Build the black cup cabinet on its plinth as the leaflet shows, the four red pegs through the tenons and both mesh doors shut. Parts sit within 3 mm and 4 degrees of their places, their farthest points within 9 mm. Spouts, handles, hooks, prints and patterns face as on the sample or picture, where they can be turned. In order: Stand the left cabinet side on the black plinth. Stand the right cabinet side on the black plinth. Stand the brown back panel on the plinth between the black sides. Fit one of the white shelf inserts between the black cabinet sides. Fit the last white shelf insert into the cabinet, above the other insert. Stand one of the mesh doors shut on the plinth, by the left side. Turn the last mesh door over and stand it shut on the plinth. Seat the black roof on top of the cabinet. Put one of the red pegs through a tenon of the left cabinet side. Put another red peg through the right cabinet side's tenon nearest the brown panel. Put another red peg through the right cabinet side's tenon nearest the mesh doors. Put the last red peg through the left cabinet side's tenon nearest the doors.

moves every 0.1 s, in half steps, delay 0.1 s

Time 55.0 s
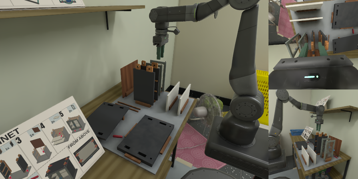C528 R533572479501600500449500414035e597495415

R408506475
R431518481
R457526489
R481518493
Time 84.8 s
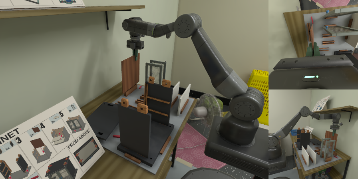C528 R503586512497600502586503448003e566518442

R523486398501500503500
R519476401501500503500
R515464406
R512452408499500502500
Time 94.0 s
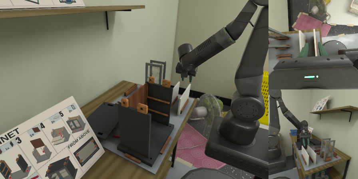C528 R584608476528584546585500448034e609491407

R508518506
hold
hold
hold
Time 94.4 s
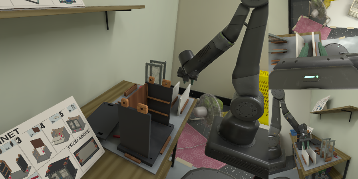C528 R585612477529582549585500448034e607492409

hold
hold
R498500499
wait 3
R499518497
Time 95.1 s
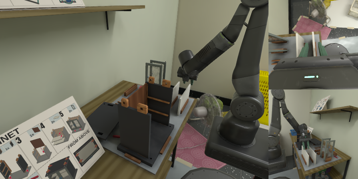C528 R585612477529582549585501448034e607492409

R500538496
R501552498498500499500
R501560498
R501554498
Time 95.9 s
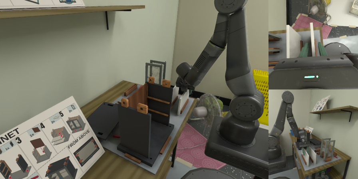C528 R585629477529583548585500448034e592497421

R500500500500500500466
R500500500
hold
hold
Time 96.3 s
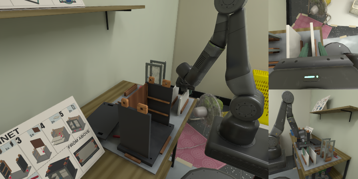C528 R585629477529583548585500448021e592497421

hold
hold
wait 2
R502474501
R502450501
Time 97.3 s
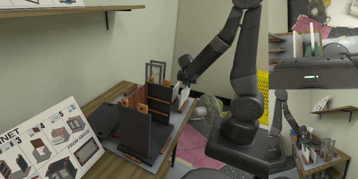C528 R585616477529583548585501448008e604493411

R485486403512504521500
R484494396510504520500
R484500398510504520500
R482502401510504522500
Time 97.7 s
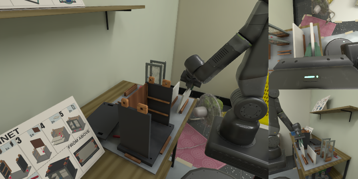C528 R581612454517581556582520446008e620490398

R478502404510504522500
R473502406510506522500
R466504407511506525500
R464508406512506527500
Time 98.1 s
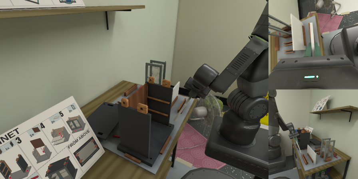C528 R576612433505578563575538446008e621490396

R463512408513506528500
R464514411516506532500
R469514419515506534500
R475514431515504534500
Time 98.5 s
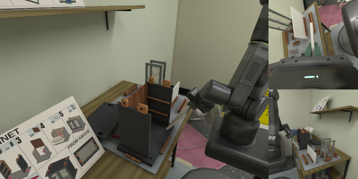C528 R569614413491569572562560449008e608492383

R483512446515504534500
R491510454514502535500
R494510460514502535500
R494510464514502533500
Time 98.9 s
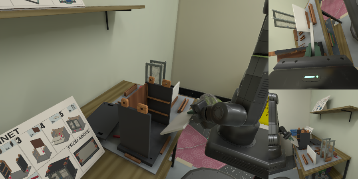C528 R565617401476556580542580457008e601498363

R494508466514500533500
R494508466514500535500
R494508466514502535500
R493506468514502533500
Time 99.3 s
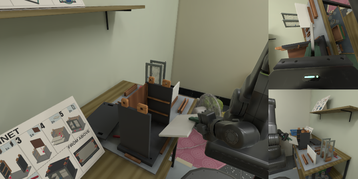C528 R564619393464538585518592466008e598508343

R493506472514502533500
R489504477515502534500
R481502489513500528500
R473502505507500519500
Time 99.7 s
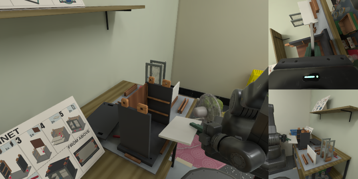C528 R562620387459521589497597475008e596518330

R477500511502500510500
R489500506
hold
hold
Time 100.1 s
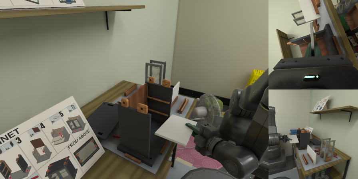C528 R558621387457514589488597479008e591522328

hold
hold
R501498503501500503500
R500500504
R500500504
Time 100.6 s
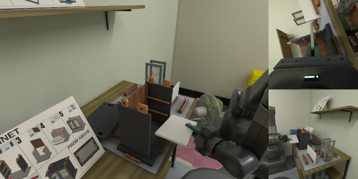C528 R558620387457513589487597479008e591523327

hold
hold
R487500509500502500500
R472502518
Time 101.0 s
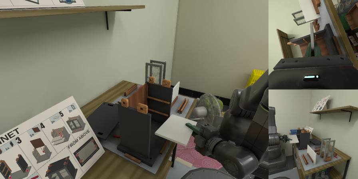C528 R557621388458513590487597479008e589523328

R459502527
R452502533501500498500
R446504537503500497500
R442506539509498495500
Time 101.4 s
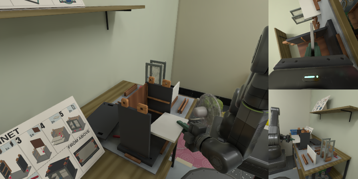C528 R548621394459513590488597480008e579523333

R440508538515498491500
R441510537516500490500
R444512536516500490500
R449510534518498491500
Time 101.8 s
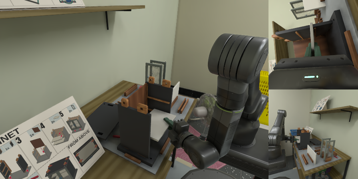C528 R533624403459506591496600492008e558530345

R467512524514498493500
R483512512509500495500
R496506505
hold
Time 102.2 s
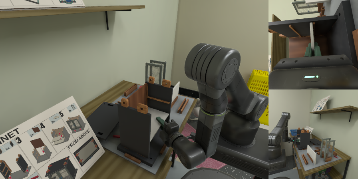C528 R528626406459500591500600500008e551535348

hold
R502498501
hold
hold
hold
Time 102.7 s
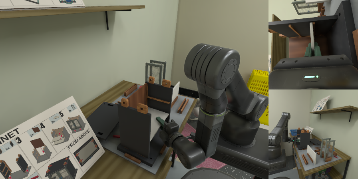C528 R528626406459500591500600500008e550535348

R502500501500500500514
hold
hold
hold
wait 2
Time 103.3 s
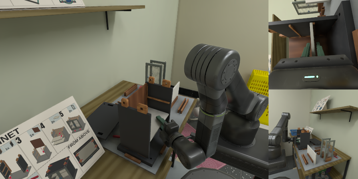C528 R528626406459500591500600500022e550536348

R508500497
R526500486
R545500474
R560498466
R564494472497500497512
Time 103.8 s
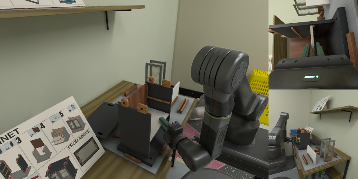C528 R535626402459500591500600500022e558536338

R553484496490504484500
R541474521483506475500
R538466537480506473500
R539462544478506472500
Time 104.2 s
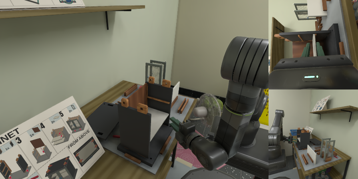C528 R546622402462514591514599491034e571521343

R540458547479506470500
R537458548480506471500
R534458551480504471500
R531458556480504471500
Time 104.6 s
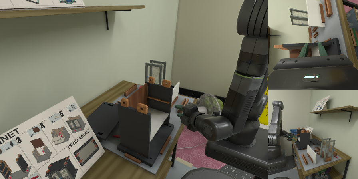C528 R554613412471536589534590474034e588500367

R529458562480504471500
R528462568480502471500
R531468576478500472500
R532478583479498470500
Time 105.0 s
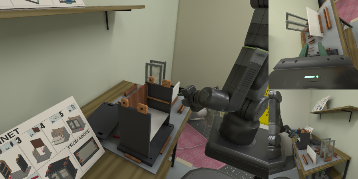C528 R561604427483555581552575460034e613491393

R525492589480496471500
R515502591483496470500
R509510590483496470500
R506514591481496469500
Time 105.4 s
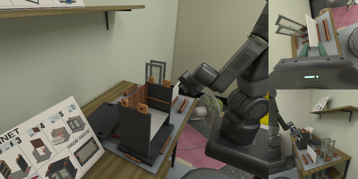C528 R566603446496570571568554451034e622490397

R505514593481496469500
R506516596483496470500
R506516596484494468500
R505516593482494467500
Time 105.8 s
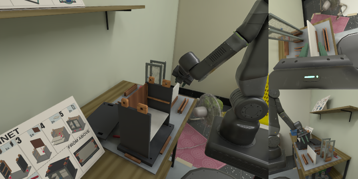C528 R567606467510579560579530447034e610491403

R507518589481496469500
R508522574484496473500
R504526548488496479500
R502526525491498485500
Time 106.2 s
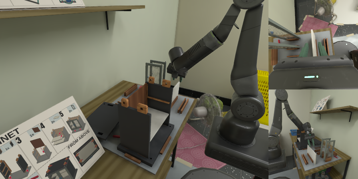C528 R569610485526583550585505448034e597495415

R500514509
hold
hold
hold
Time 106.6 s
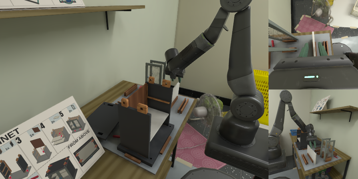C528 R569612487529583548586500448034e595496417

hold
hold
R502500496
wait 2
R501516498
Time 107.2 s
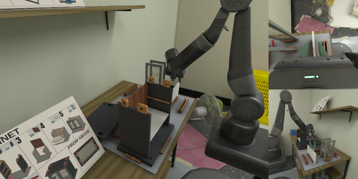C528 R569613487529583548586500448034e595496417

R501536498
R501552498
R501558498
R503552499
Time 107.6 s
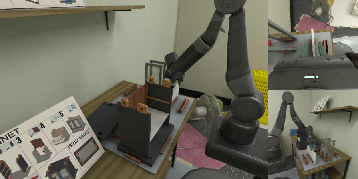C528 R569621487529583548585500448034e587499422

R500538500
R501520498
hold
hold
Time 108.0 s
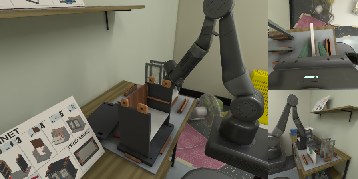C528 R569629487529583548585500448034e583502425

R500498500500500500466
hold
hold
hold
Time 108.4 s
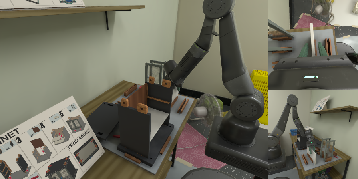C528 R569629487529583548585500448034e583502425

hold
hold
hold
hold
R501476498
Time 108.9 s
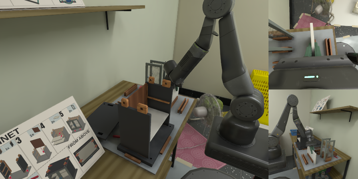C528 R569629487529583548585500448008e583502425

R501450498
R503434497
R503430493502500501500
R511444463506500507500
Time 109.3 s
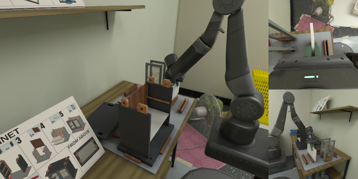C528 R569616486529583548586500448008e593496418

R521462430510502516500
R530474411511502518500
R533480405510500516500
R532486402509500515500
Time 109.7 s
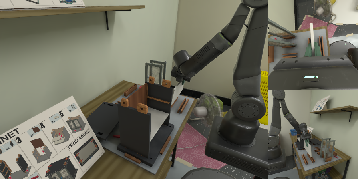C528 R575609468519581555584515449008e610491403

R528486401508500517500
R525488404508502517500
R519488407508502517500
R505488414507504519500
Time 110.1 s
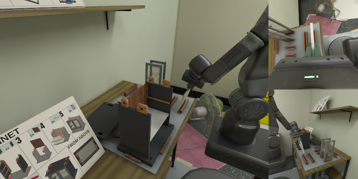C528 R580606447509579561581529450008e631490397

R491488419508506521500
R482488419510506522500
R478484419509506524500
R476480418509506528500
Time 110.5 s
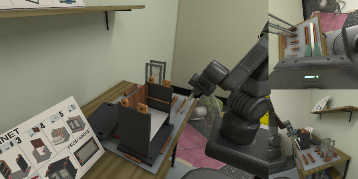C528 R578604431500575566574544450008e636491401

R474478418510508531500
R472474419512508532500
R470474422511508534500
R474480428511508534500
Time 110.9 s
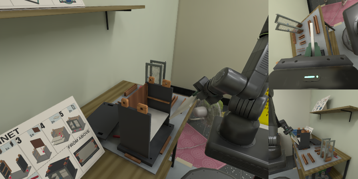C528 R572598411485566573556567451008e629490403

R478488437513506535500
R481496445513504535500
R482502452511504534500
R485506460511504534500
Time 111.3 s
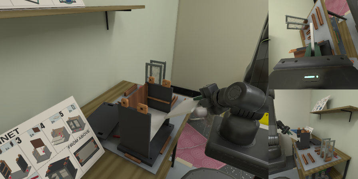C528 R568596399472553580534583456008e619490389

R486508463510504535500
R487508465512504536500
R486506467513504535500
R486506469511502534500
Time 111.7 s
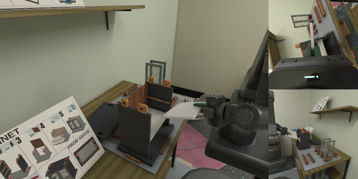C528 R565598390462536585509593464008e612494369

R483506475511502534500
R480506482509502533500
R476502495506502525500
R472500507504502515500
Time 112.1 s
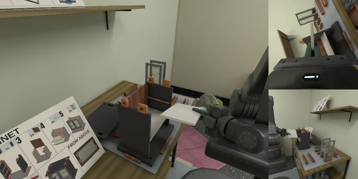C528 R560599386457521588486595471008e605501354

R482500509
R495500506501500503500
R501498503
hold
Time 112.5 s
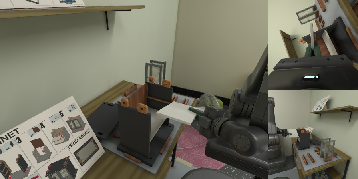C528 R558599387457518588483595472008e603502353

hold
hold
R500498504
R499498506
hold
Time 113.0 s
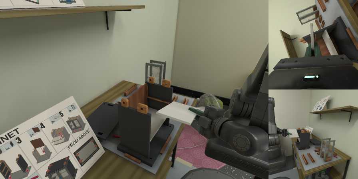C528 R558599387457519588483595472008e603502353

R501500503
hold
hold
R485502513
R468504522
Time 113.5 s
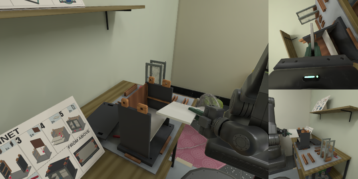C528 R557600388457518588483595472008e602502353

R452502533502500501500
R443500538504500500500
R439506540509500495500
R440512538516498490500
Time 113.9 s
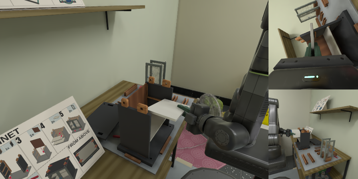C528 R545601396458516589485596476008e589504356

R443514538521498488500
R445516538524500487500
R448516536521500488500
R455514530520498490500
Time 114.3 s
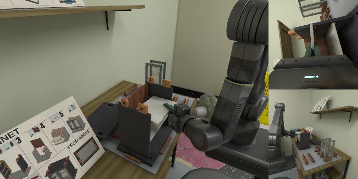C528 R533604403459506591494599490008e575510356

R476514520515498491500
R490512508509500495500
R498506504505500498500
hold
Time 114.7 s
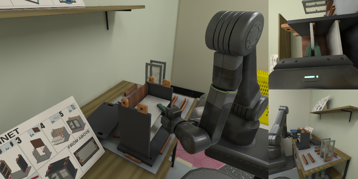C528 R528607406459500591500600500008e564517357

hold
R502500501
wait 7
R502500501500500500514
hold
hold
hold
hold
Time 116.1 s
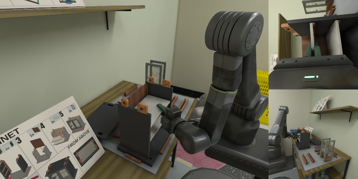C528 R528607406459500591500600500022e564517357

R502500501
R505500498
R523500489
R543498478
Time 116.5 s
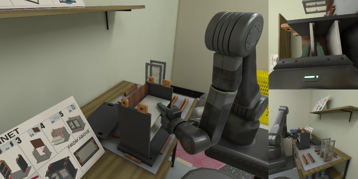C528 R529607405459500591500600500022e565518355

R559498468
R565496469496502500512
R562490495485508500500
R556482526473512501500
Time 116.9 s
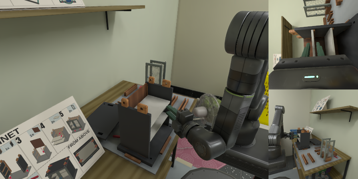C528 R542606399459502591500600498022e577514348

R552474550467516500500
R550468563467518500500
R545464574466518502500
R537464581464516501500
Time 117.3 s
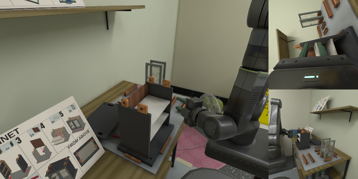C528 R553600410470525592498596474034e596497371

R529464586464516501500
R523464588467516500500
R518462590469516501500
R513464590468516503500
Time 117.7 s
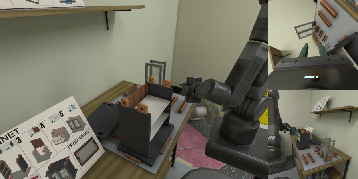C528 R559592430481549585493586449034e624490397

R504468590469516501500
R494472590469514501500
R479478592469516501500
R468482593470518504500
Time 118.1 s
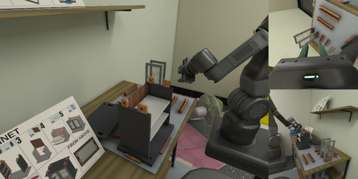C528 R560586450490569572484570430034e636491396

R460486592468518503500
R459488589468516503500
R457488588468516503500
R455488587469518501500
